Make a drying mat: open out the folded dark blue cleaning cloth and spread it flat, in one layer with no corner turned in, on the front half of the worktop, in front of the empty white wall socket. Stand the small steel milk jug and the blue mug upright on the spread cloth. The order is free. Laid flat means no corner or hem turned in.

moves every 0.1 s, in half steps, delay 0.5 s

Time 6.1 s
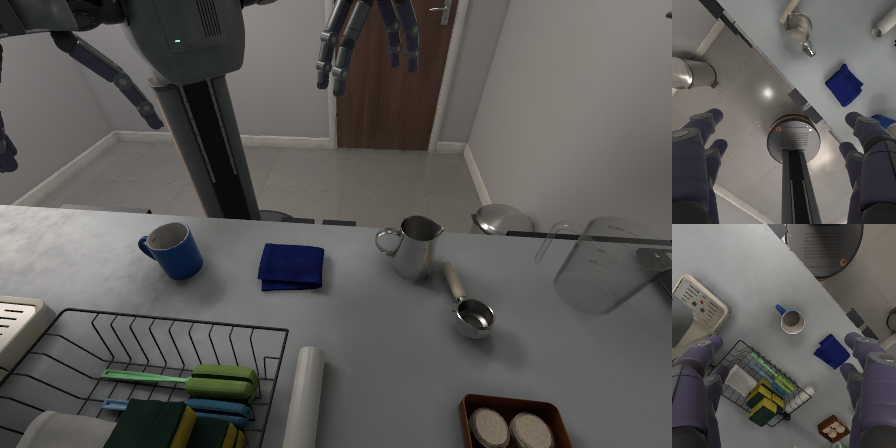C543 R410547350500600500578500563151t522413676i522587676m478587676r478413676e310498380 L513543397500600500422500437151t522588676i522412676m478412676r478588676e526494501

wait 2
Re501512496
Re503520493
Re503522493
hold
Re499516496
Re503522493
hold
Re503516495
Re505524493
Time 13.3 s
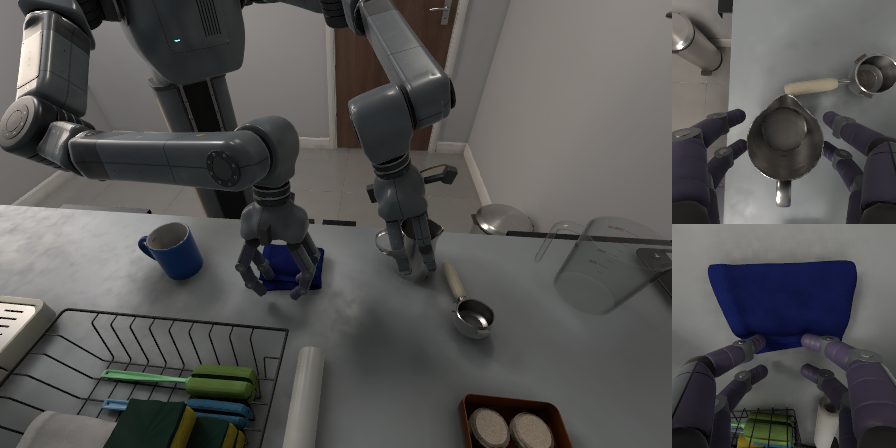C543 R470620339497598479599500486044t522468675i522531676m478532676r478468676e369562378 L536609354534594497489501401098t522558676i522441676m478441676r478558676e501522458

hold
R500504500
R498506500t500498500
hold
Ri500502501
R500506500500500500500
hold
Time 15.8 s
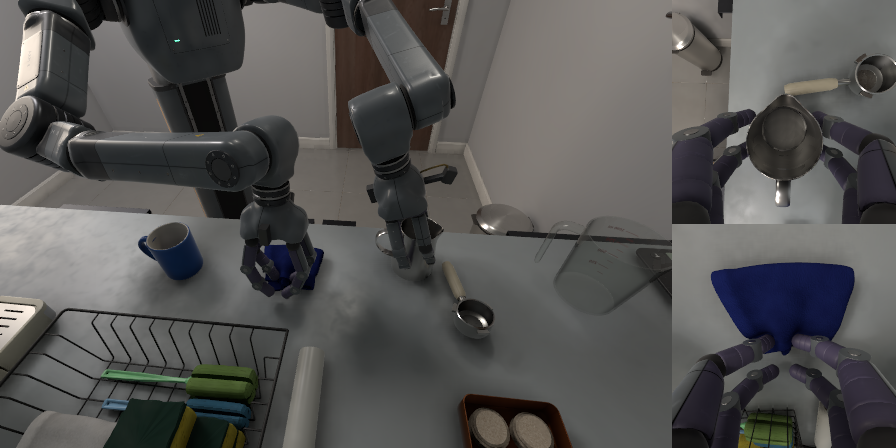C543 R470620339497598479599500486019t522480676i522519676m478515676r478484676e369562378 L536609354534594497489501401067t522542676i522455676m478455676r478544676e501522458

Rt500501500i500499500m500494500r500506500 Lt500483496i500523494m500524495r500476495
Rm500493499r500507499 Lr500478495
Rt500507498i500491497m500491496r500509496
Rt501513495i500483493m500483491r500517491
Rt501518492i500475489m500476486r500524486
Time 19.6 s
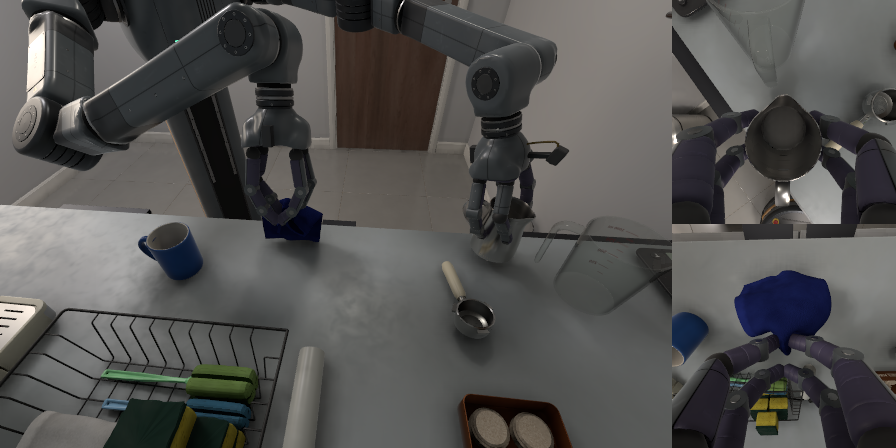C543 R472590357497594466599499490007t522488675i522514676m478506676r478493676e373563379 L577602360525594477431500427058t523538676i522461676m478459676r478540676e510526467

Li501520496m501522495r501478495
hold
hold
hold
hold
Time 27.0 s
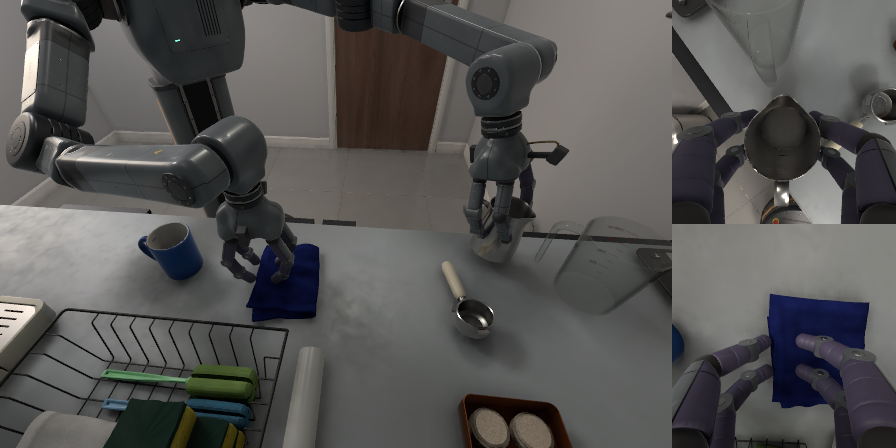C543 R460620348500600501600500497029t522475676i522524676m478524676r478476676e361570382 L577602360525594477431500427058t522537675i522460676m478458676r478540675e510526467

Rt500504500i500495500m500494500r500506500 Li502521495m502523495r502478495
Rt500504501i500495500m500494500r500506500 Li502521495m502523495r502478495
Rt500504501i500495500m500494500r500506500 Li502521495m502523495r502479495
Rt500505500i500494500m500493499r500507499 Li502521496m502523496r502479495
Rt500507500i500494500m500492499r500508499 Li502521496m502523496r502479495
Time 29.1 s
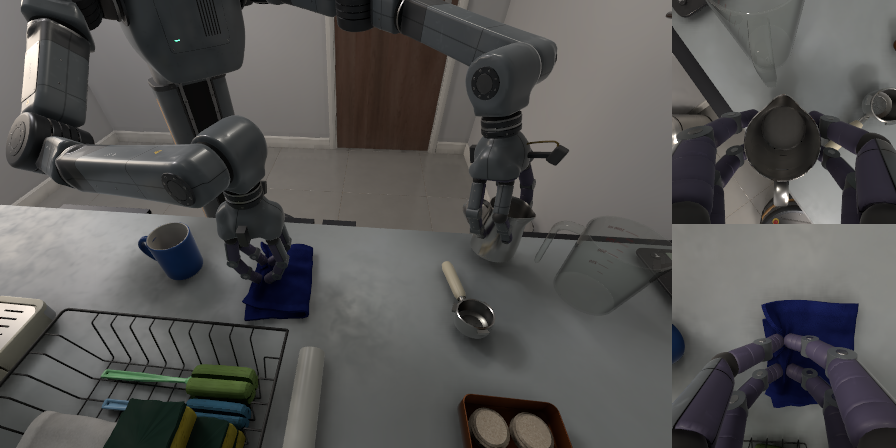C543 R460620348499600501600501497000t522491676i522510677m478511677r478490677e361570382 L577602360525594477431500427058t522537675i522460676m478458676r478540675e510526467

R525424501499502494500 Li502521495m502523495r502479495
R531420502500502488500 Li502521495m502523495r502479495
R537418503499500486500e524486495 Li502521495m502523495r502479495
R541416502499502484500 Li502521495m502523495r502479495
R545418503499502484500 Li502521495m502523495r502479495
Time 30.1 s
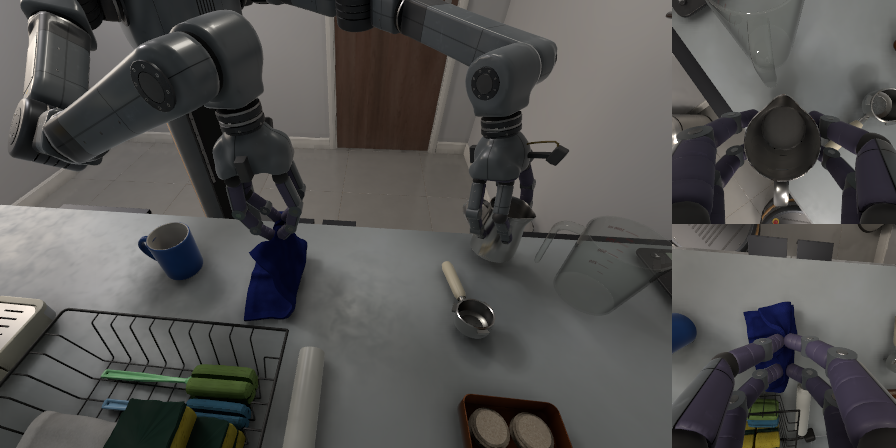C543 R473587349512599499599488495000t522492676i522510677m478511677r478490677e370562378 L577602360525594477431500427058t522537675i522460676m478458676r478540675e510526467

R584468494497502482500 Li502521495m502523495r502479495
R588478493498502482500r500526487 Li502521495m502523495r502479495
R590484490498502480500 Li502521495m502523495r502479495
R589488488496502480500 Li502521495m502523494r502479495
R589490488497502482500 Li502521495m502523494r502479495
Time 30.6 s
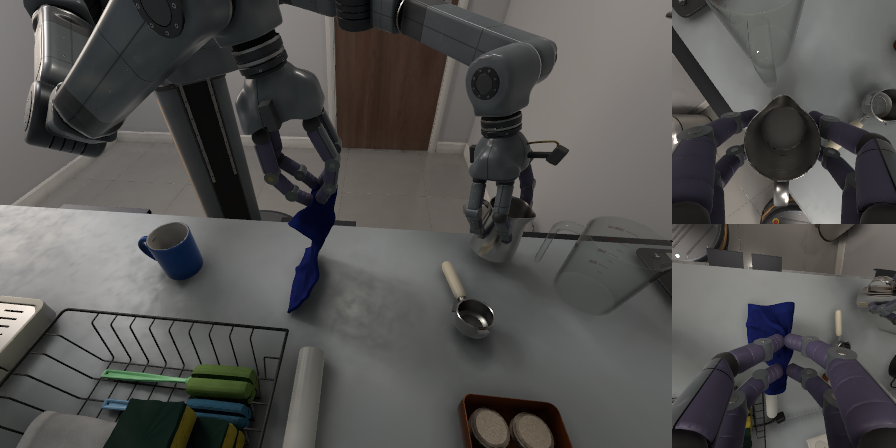C543 R491569348528596498596472493000t522492676i522510677m478511677r478490677e381555378 L577602360525594477431500427058t522537675i522460676m478458676r478540675e510526467

R592488490497502482500 Li502521495m502523495r502479495
R592488490497504482500 Li502521495m502523495r502479495
R589490488497504482500 Li502521495m502523495r502479495
R578492491497502484500 Li502521495m502523495r502479495
R560492492497502486500 Li502521495m502523495r502479495
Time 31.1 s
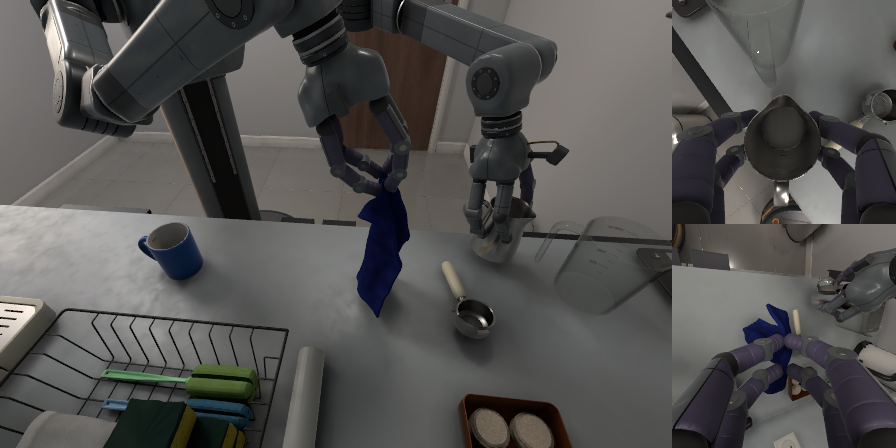C543 R517564346543590496590457492000t522492676i522510677m478512677r478490677e396548381 L577602360525594477431500427058t522537675i522460676m478458676r478540675e510526467

R532496496 Li502521495m502523495r502479495
Li502521495m502523495r502479495
Li502521495m502523495r502479495
R498500498500500498500 Li502521495m502523495r502479495
R500500498500500498500 Li502521495m502523495r502479495
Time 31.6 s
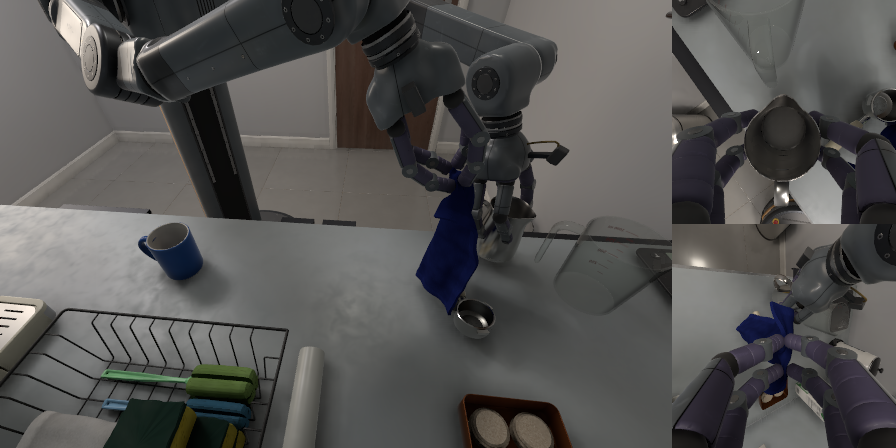C543 R541561344554584495583445491000t522492676i522510677m478512677r478490677e410538388 L577602360525594477431500427058t522537675i522460676m478458676r478540675e510526467

Li502521495m502523495r502479495
Li502521495m502523495r502479495
Li502521495m502523495r502479495
Li502521495m502523495r502479495
Li502521495m502523495r502479495
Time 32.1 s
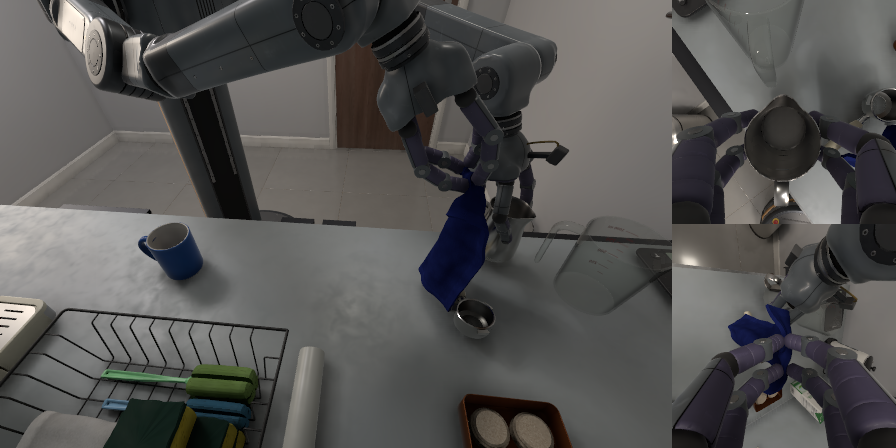C543 R543560343557582494582443491000t522492676i522510677m478512677r478490677e413536389 L577602360525594477431500427058t522537675i522460676m478458676r478540675e510526467

Li502521495m502523495r502479495
Li502521495m502523495r502479495
Li502521495m502523495r502479495
Li502521495m502523495r502479495
Li502521495m502523495r502479495
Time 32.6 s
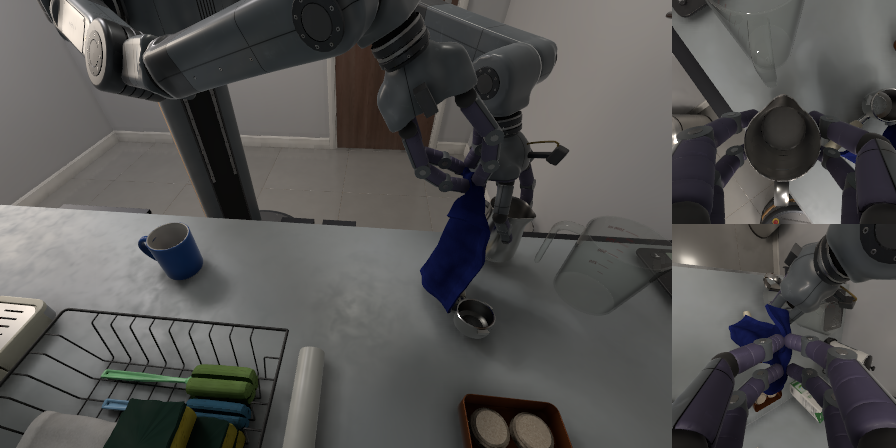C543 R543560343557582494582443491000t522492676i522510677m478512678r478490677e412536389 L577602360525594477431500427058t522537675i522460676m478458676r478540675e510526467

Li502521495m502523495r502479495
Li502521495m502523495r502479495
Li502521495m502523495r502479495
Li502521495m502523495r502479495
Li502521495m502523495r502479495
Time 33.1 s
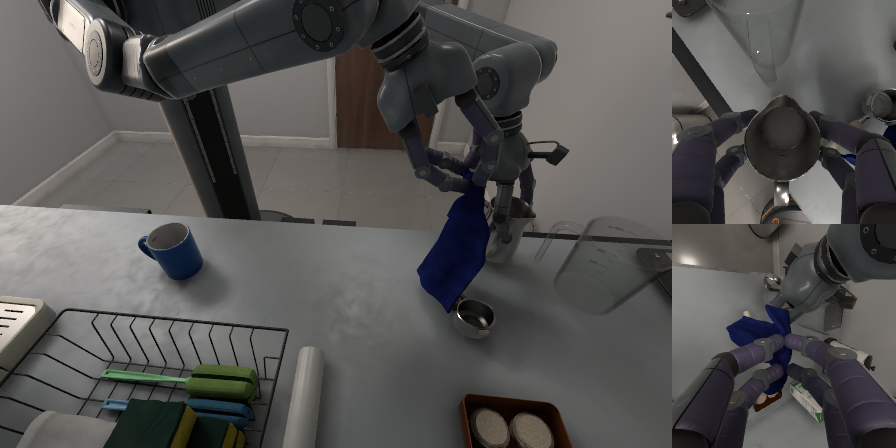C543 R543561343557582494582443491000t522492676i522510677m478512677r478490677e412536389 L577602360525594477431500427058t522537675i522460676m478458676r478540675e510526467

Li502521495m502523495r502479495
Lt499486497i502521495m502523495r502479495
R492510502 Li502521495m502523495r502479495
R480528502500500498500e481544496 Li502521495m502523495r502479495
R464544501500500502500 Li502521495m502523495r502479495
R448548504502500512500 Li502521495m502523495r502479495
R440548508504498520500 Li502521496m502523495r502479495
R436548508504498522500 Li502521496m502523495r502479495
R435550511503500524500 Li502521495m502523495r502479495
R434554509503500524500 Li502521495m502523495r502479495
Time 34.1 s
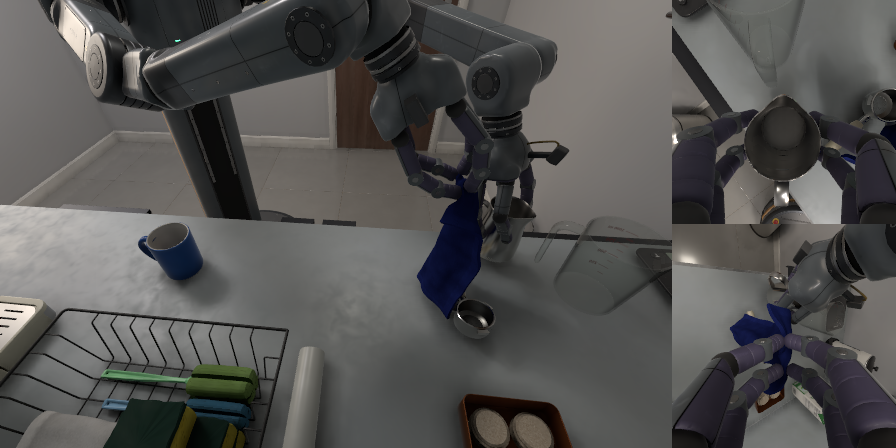C543 R540565343557582493581443491000t522492676i522510677m478512678r478490677e410540389 L577602360525594477431500427058t522538676i522460676m478458676r478540675e510526467

R436558506505500526500 Li502521495m502523495r502479495
R436560506505500526500 Li502521495m502523495r502479495
R436560508503500526500 Li502521495m502523495r502479495
R434560509503500526500 Li502521495m502523495r502479495
R436558508503500526500 Li502521495m502523495r502479495
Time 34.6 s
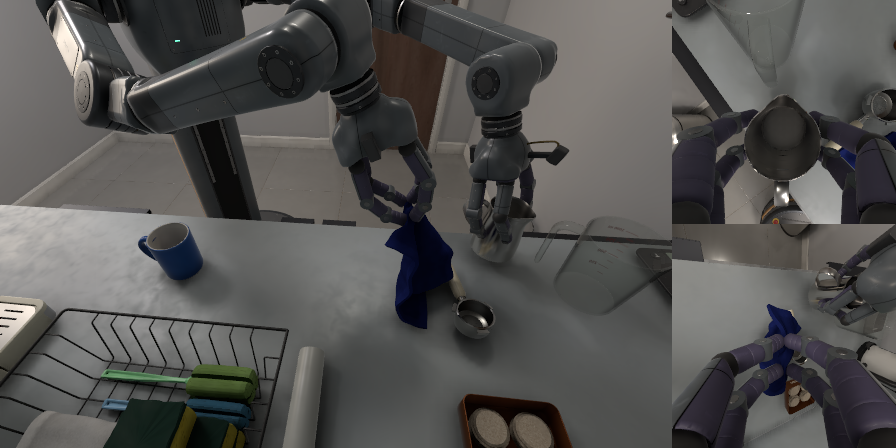C543 R523579345541591495590458491000t522492676i522510677m478511677r478490677e402550386 L577602360525594477431500427058t522538676i522460676m478458676r478540675e510526467

R436560508503500526500 Li502521495m502523495r502479495
R440558508503500524500e486520503 Li502521495m502523495r502479495
R448556506504500520500e489520506 Li502521495m502523495r502479495
R460552506503500514500 Li502521495m502523495r502479495
R470546504502500508500 Li502521495m502523495r502479495
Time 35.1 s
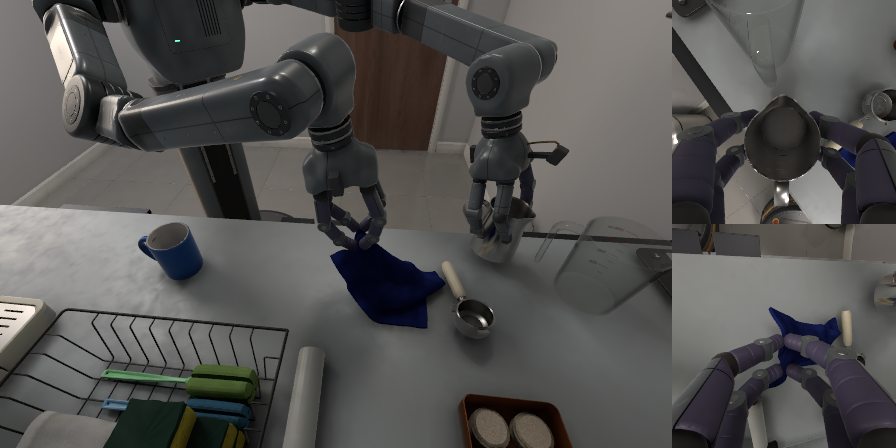C543 R504596347519598498598481489000t522492676i522509677m478511677r478490677e395555384 L577602360525594477431500427058t522538676i522460676m478458676r478540675e510526467

R478544502 Li502521495m502523495r502479495
R484542501 Li502521495m502523495r502479495
R490532502 Li502521495m502523495r502479495
R496514501 Li502521495m502523495r502479495
Li502521495m502523495r502479495
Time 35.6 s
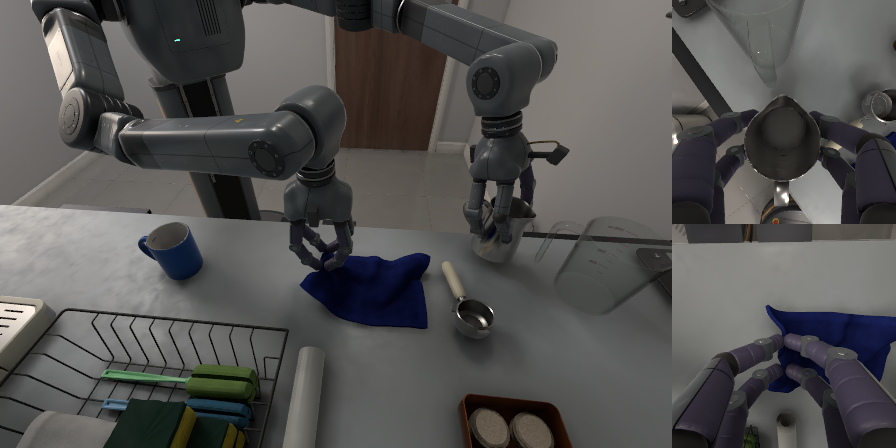C543 R490612349502600500599498489000t522492676i522509677m478511677r478489678e390560384 L577602360525594477431500427058t522538676i522460676m478458676r478540675e510526467

Li502521495m502523495r502479495
Li502521495m502523495r502479495
Rt500512494i500480490m500479490r500523489 Li502521495m502523495r502479495
Rt500497498i500498496m500497496r500504495 Li502521495m502523495r502479495
Rt500480500i500518499m500517499r500484498 Li502521495m502523495r501479495
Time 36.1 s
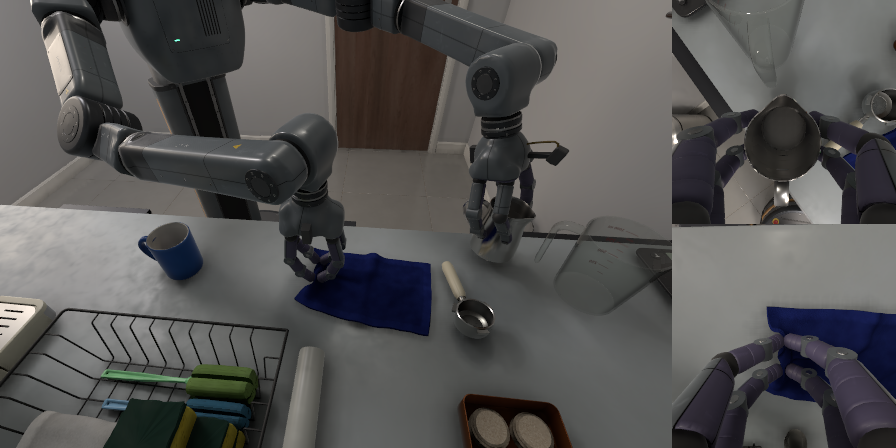C543 R487620349501600500599499489000t522492676i522509677m478511677r478489678e387564385 L577602360525594477431500427058t522538676i522460676m478458676r478540675e510526467

Rt500475500i500525499m500524499r500476498 Li502521495m502523495r501479495
Rt500477501i500526501m500526500r500474500 Li501521495m501523495r501479495
Rt500489500i500514500m500514500r500486500 Li501521495m501523495r501479495
Rt500497500i500505500m500504500r500496500 Li501521495m501523495r501479495
Li501521495m501523495r501479495
Li501521495m501523495r501479495
Li501521495m501523495r501479495
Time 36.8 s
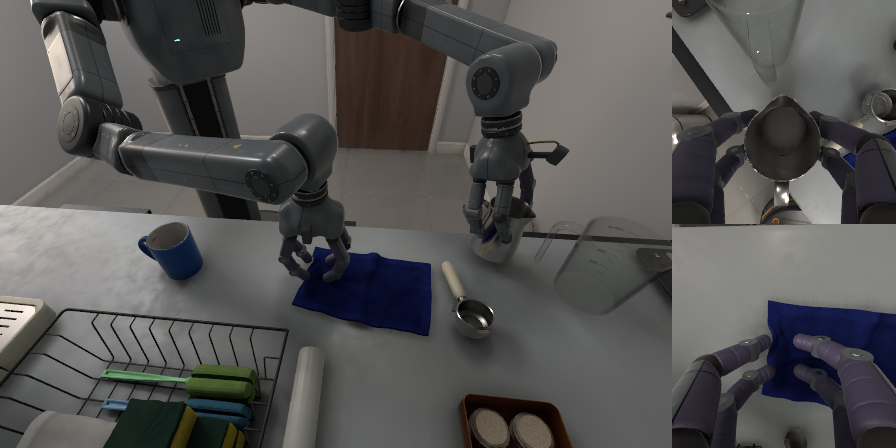C543 R487620349501600500599499489036t522471676i522526675m478527676r478473676e387564385 L577602360525594477431500427058t522538676i522460676m478458676r478540675e510526467

Li501521495m501523495r501479495
Li501521495m501523495r501479495
Li501521495m501523495r501479495
R488494502t500492500i500509500m500509500r500491500 Li501521495m501523495r501479495
R471486506t500483500i500517500m500517500r500483500 Li501521495m501523495r501479495
R462466505t500478500i500522500m500522500r500478500 Lt500486497i501521495m501523495r501479495
R470436504 Li501521495m501523495r501479495
R478422502500496500500i500509500 L494486499500504498500i501521495m501523495r501479495
R480422502500490502500r500496500 L489466496500510500500i501521495m501523495r501479495
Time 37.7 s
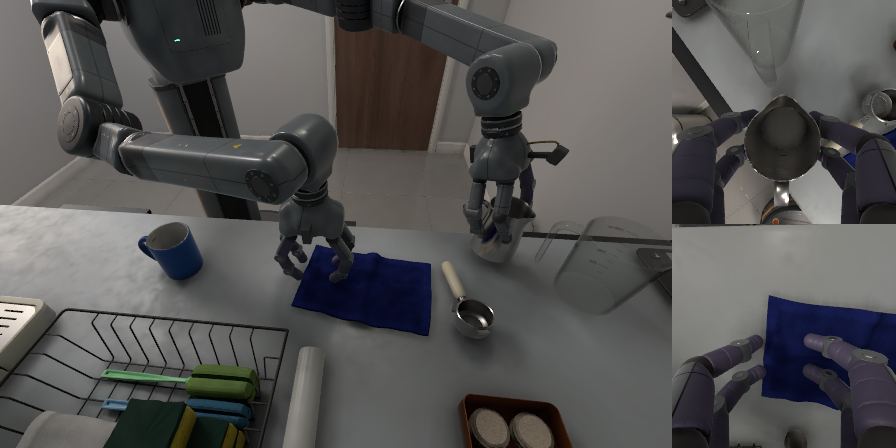C543 R487620349501600500599499489051t522465676i522535676m478535676r478465676e387564385 L577602360525594477431500427058t522538676i522460676m478458676r478540675e510526467

R476430505500482502500 L471458489500518500500i501521495m501523495r501479495
R472438503500472500500 L442468477498524500500i501521495m501523495r501479495
R468444502500466500500 L420480467498528500500i501521495m501523495r501479495
R468446502500464502500e472464473 L411490462500528500500i501521495m501523495r501479495
R466454505502462502500e463452467 L409496461500526500500i501521495m501523495r501479495
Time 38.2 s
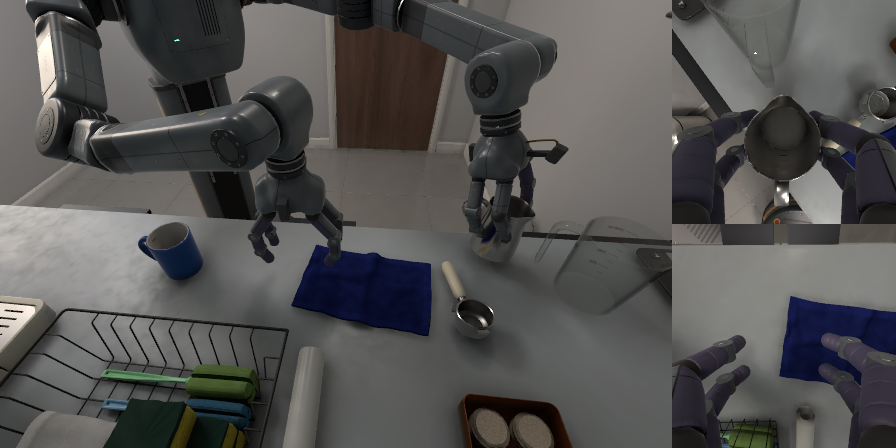C543 R479606350502600500600498492096t522442676i522558676m478557676r478443676e379564382 L576600359525594476430500429058t522538676i522460676m478458676r478540675e511525468

R462462503502462502500e453450468 L409500461500526500500i501521495m501523495r501479495
R456470505500464502500e448452474 L409498463500528500500i501521495m501523495r501479495
R452476503500464500500e442454477 L409496463500528502500i501521495m501523495r501479495
R448486504502464500500e437458482 L411500462500528502500i501521495m501523495r501479495
R442496505502464502500e437472490 L415506464500528500500i501521495m501523495r501479495
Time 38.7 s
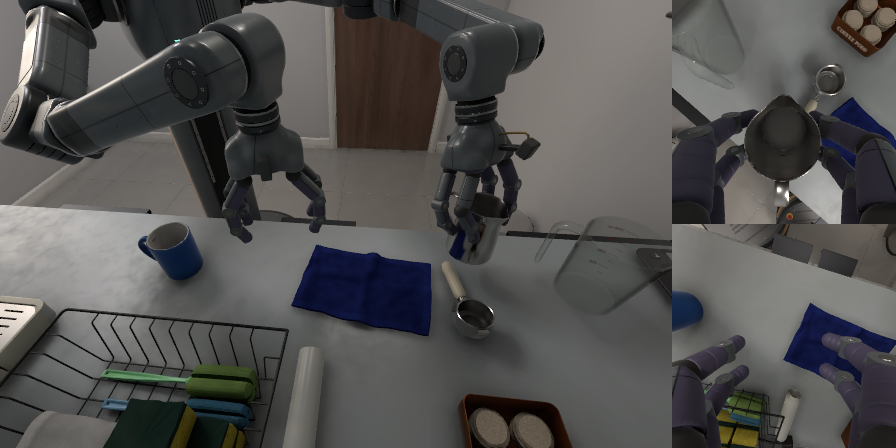C543 R471589350501600499598499521097t522442676i522558676m478558676r478442676e373557376 L558594351518594470415500448058t522538676i522460676m478458676r478540675e514521471

R440502506502464502500 L431518471498524500500i501521495m501523495r501479495
R440506504502464500500 L458532484498518500500i501521495m501523495r501479495
R440506504500464500500 L485532495500512500500i501521495m501523495r501479495
R440506508500462502500 L496514499i501521495m501523495r501479495
R438504506500462502500 Li501521495m501523495r501479495
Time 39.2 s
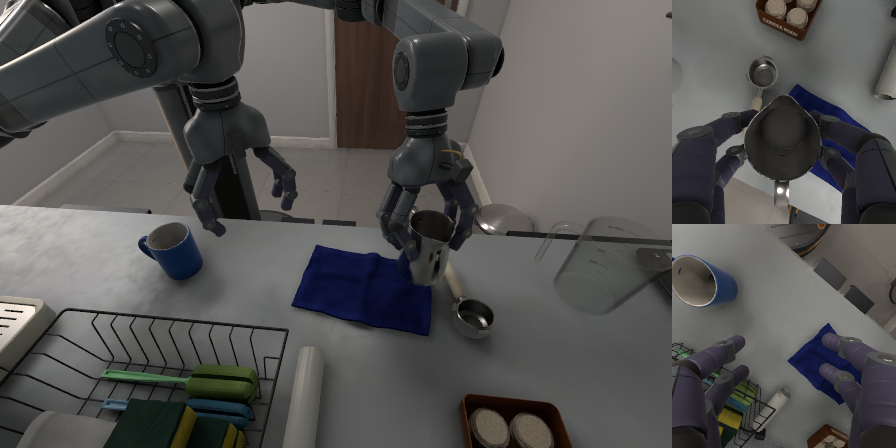C543 R458583351501600499584499554097t522442676i522558676m478558676r478442676e358544369 L533595340510594467404500472058t522538676i522460676m478458676r478540675e510521466

R436506506500464502500 Li501521495m501523495r501479495
R438506506500464500500 Li501521495m501523495r501479495
R440506506500464500500 Li501521495m501523495r501479495
R438506504500464502500 Li501521495m501523495r501479495
R438506506500464502500 Li502521495m501523495r501479495
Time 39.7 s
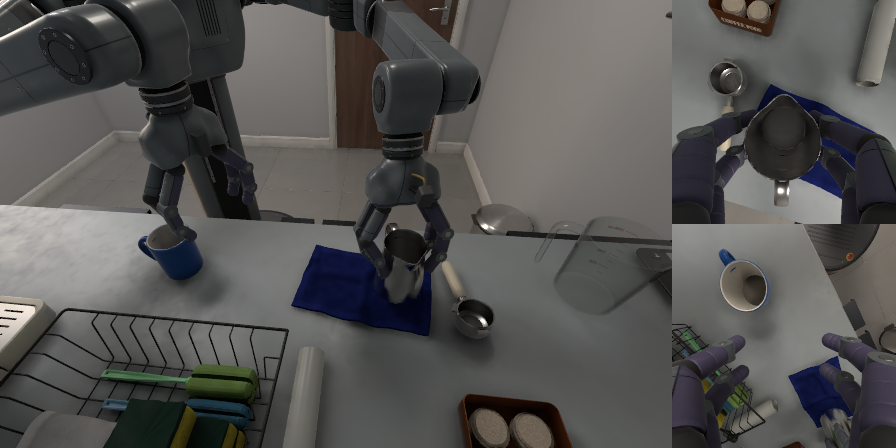C543 R441585353501600500560500580097t522442676i522558676m478558676r478442676e340542369 L525601336506594466401500484058t522538676i522460676m478458676r478540675e506525463

R444506507502466502500 Li502521495m502523495r501479495
R452504505502472500500 Li502521495m502523495r501479495
R468502502500482500500 L500498500i502521495m502523495r502479495
R486500501 Li502521495m502523495r502479495
R498502500500498502500 Li502521495m502523495r502479495
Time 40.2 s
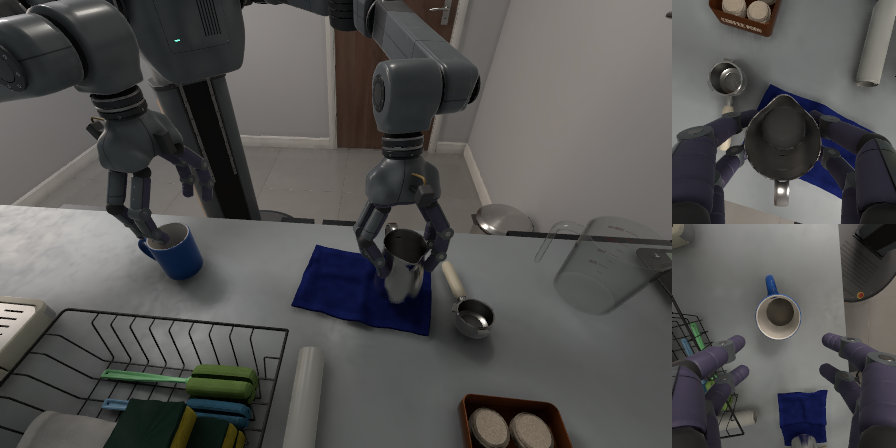C543 R424587354501600500528500596097t522442676i522558676m478558676r478442676e323538373 L525601336506594466401500484058t522538676i522460676m478458676r478540675e506525463

Li502521495m502523495r502479495
Li502521495m502523495r502479495
Li502521495m502523495r502479495
R498498502 Li502521495m502523495r502479495
L498496502i502521495m502523495r502479495
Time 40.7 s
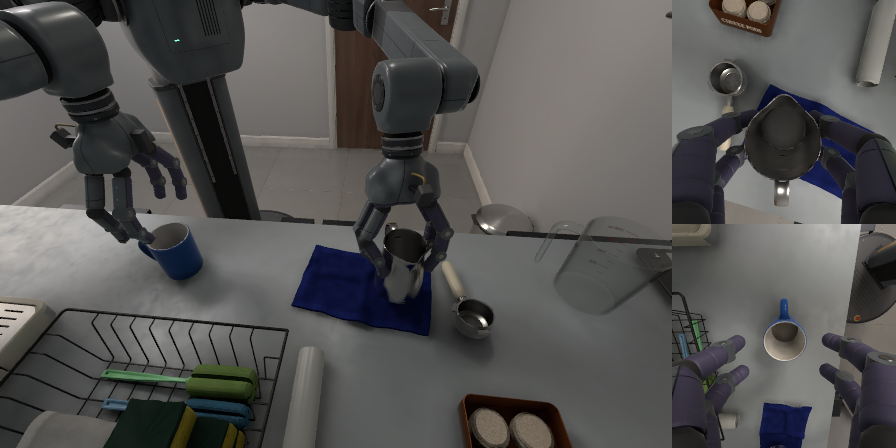C543 R415587354501600500510500599097t522442676i522558676m478558676r478442676e312534377 L525601336506594466401500484058t522538676i522460676m478458676r478540675e506525463

Li502521495m502523495r502479495
Li502521495m502523495r502479495
Li502521495m502523495r502479495
Li502521495m502523495r502479495
R500502500 L500500500i502521495m502523495r502479495
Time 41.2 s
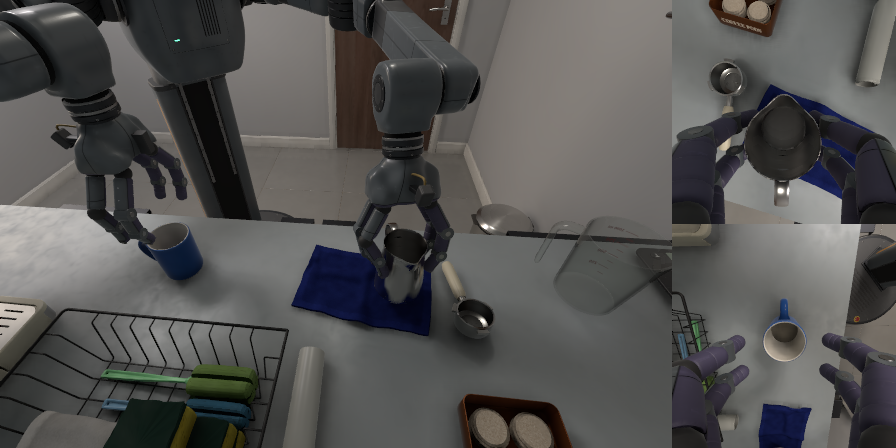C543 R415588354500600500510500599097t522442676i522558676m478558676r478442676e312535377 L525601336506594466401500484058t522538676i522460676m478458676r478540675e506525463

R500522500 L500512500500502500500i502521495m502523495r502479495
R502544502 L500524500i502521495m502523495r502479495
R502556500 L500526500i502521495m502523495r502479495
R502560500 L500520500i502521495m502523495r502479495
R498558502 L500516500i502521495m502523495r502479495
R498552500 L498514502i502521495m502523495r502479495
R500548500 L498508502i502521495m502523495r502479495
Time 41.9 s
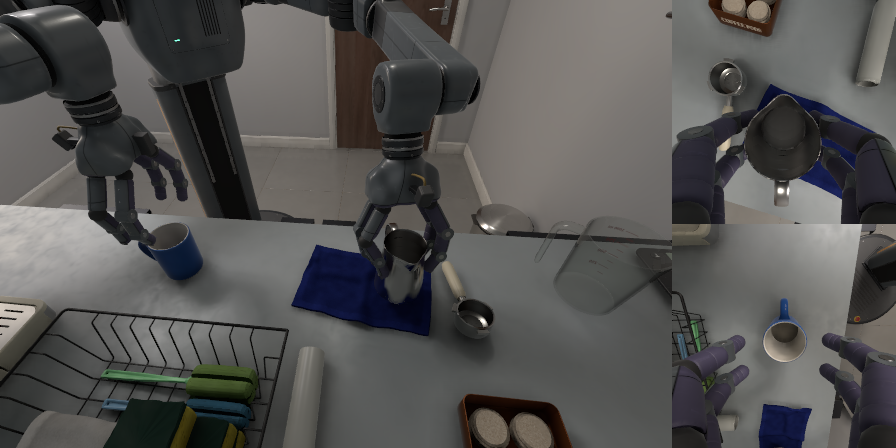C543 R415589354500600500510500599097t522442676i522558676m478558676r478442676e312535377 L525602336505594466401500484058t522538676i522460676m478458676r478540675e506525463

R500542500 Li502521495m502523495r502479495
R500526502 Li502521495m502523495r502479495
Li502521495m502523495r502479495
Li502521495m502523495r502479495
Li502521495m502523495r502479495
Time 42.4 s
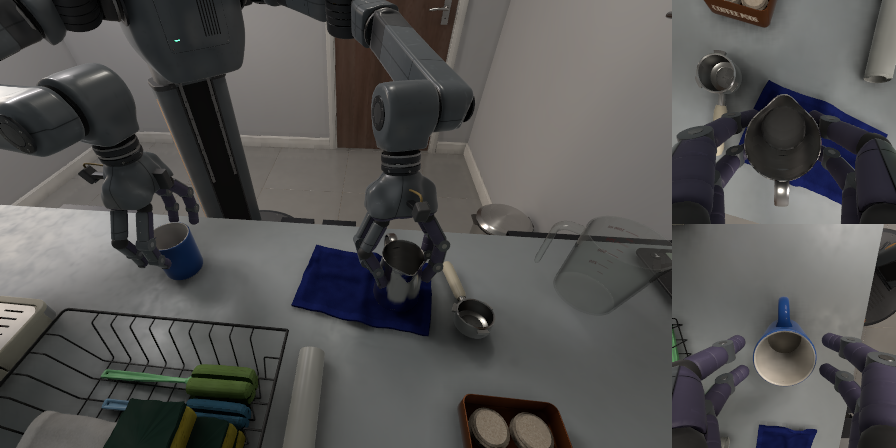C543 R415605354500600500510500599097t522442676i522558676m478558676r478442676e312539378 L525608336505594466401500485058t522538676i522460676m478458676r478540675e505528462

Li502521495m502523495r502479495
Li502521495m502523495r502479495
Li502521495m502523495r502479495
Li502521495m502523495r502479495
Li502521495m502523495r502479495
Li502521495m502523495r502479495
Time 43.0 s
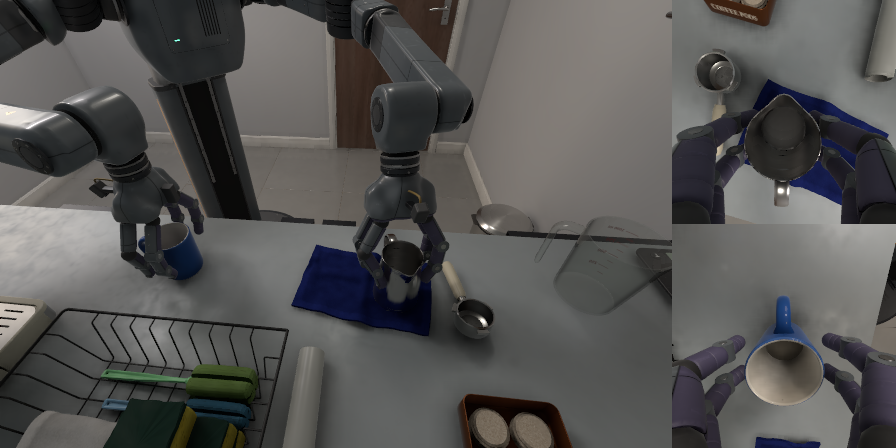C543 R415611354500600500510500599097t522442676i522558676m478558676r478442676e312540378 L525608336505594466401500485058t522538676i522460676m478458676r478540675e505529462

Li502521495m502523495r502479495
Li502521495m502523495r502479495
Rt500506500i500495500m500495500r500505500 L500500500t500493499i501511498m501512498r501489498
Lt500501500i500501500m500501500r500499500
Ri500495500m500495500r500505500 Lt500501500i500499500m500499500r500501500
Rt500503500i500495500m500495500r500505500 Lt500502500i500497500m500497500r500502500
Rt500504500i500495500m500495500r500505500 Lt500503500i500496500m500496500r500503500
Rt500504500i500495500m500495500r500505500 Lt500509500i500492500m500492500r500508500
Rt500504500i500495500m500495500r500505500 Lt500518500i500484500m500484500r500517500
Rt500505500i500495500m500495500r500505500 Lm500488500r500514500
Rt500505500i500495500m500495500r500505500 Lr500509500
Rt500505500i500495500m500495500r500505500
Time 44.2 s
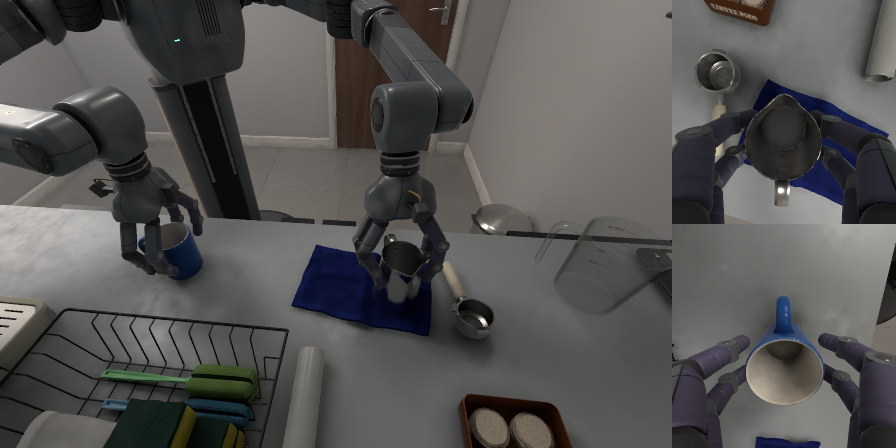C543 R415611354500600500510500599086t522448676i522553676m478553676r478447676e312540378 L525608336505594466401500485062t523540676i522458676m478456676r478542675e505529462

Rt500505500i500495500m500495500r500505500
Rt500505500i500495500m500495500r500505500
Rt500505500i500495500m500495500r500505500
Rt500500499i500501500m500499500r500505500
Rt500503499i500496499m500497499r500503499
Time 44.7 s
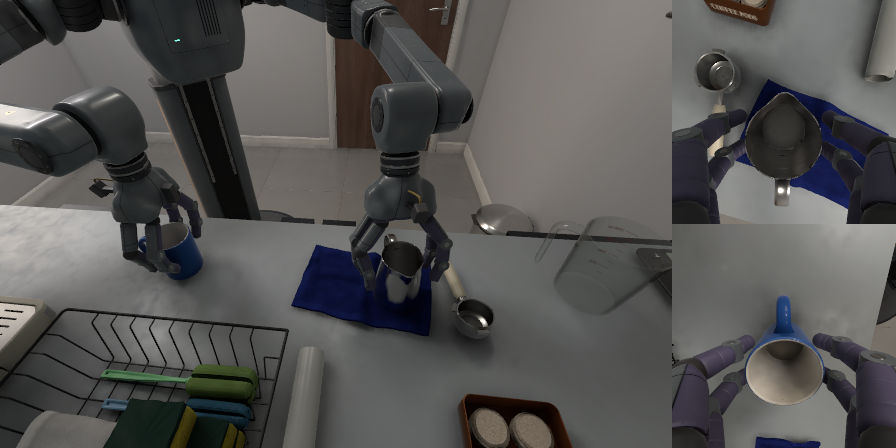C543 R415611354500600500510500599071t522455676i522545676m478545676r478454676e312540378 L525608336505594466401500485096t523558676i522442676m478442676r478557676e505529462

Rt500509498i500487498m500488498r500511498
R500500500t500515498i500479496m500479496r500519496
Rt500516497i500477495m500477495r500522495
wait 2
L500500500
hold
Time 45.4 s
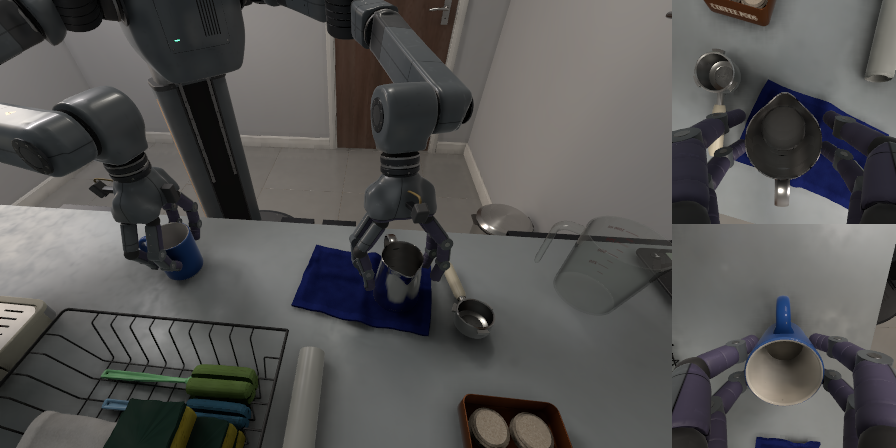C543 R415611354500600500510500599060t522460676i522540676m478539676r478461676e312540378 L525608336505594466401500485098t523559676i522442676m478442676r478558676e505529462

L500502500
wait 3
R504474499 L500478508
R512450498 L499456516
R532440496 L501438524
R554446495 L500432531
R579464488500502500500 L507430535
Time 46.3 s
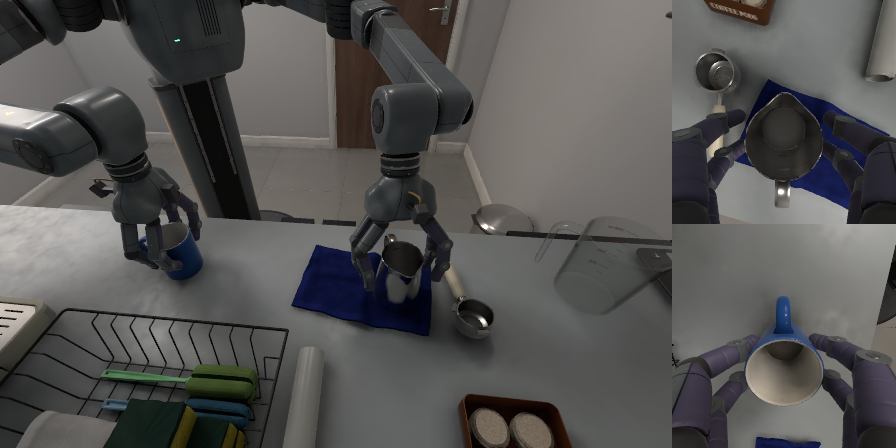C543 R416611354500600500510500599060t522461676i522540676m478539676r478461676e312540378 L525609336505594466401500485098t523559676i522442676m478442676r478558676e505529462

R597484485 L514436542502500502500
R603496484 L529444553
R605498485 L541448565
R603498486 L547452572
R603496486 L549456572
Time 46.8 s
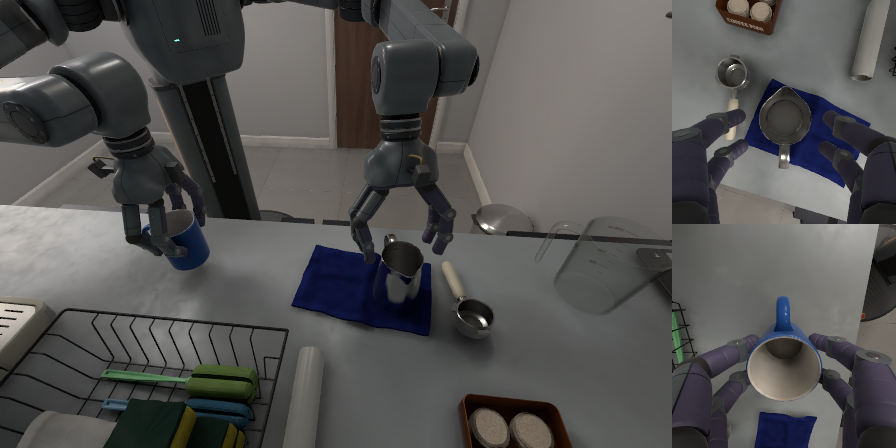C543 R424599353500600500510500599060t523461676i522540676m478539676r478461676e319541375 L524594342506594465401501485098t523559676i522442676m478442676r478558676e512522468

R603498486 L551460572e530478570
R605500483e604490502 L548462568
R603498484 L540466557
R603496484 L531474543
R603500484 L517488525
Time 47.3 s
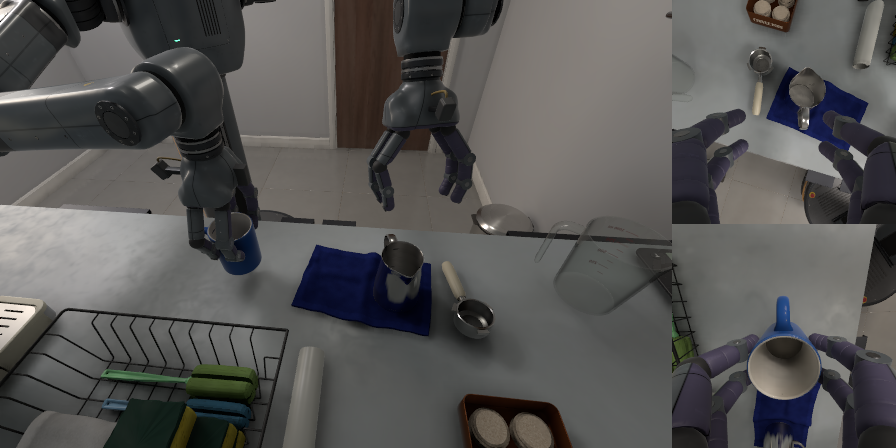C543 R453599349500600501511499599060t523461676i522540676m478539676r478461676e347547370 L534580358506594466401500484098t523559676i522442676m478442676r478558676e523514485

R600502482
R580516484
R555532489
R529538492
R509536496
